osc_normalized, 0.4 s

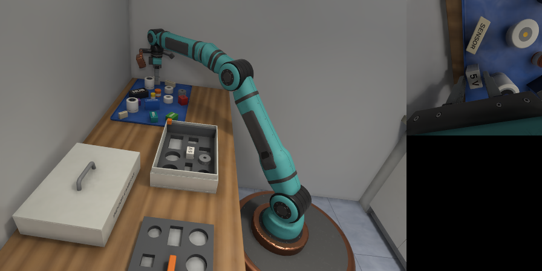R 899 -468 868, 0 0 -100, -45 89 0, 40. Base. Camera 322 850 1442, 16 -82 -55, -96 -26 12

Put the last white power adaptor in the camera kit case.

[0.003, -0.001, -0.003, 0.000, 0.000, 0.000, 0.58, 0.000, 0.000, 0.000]
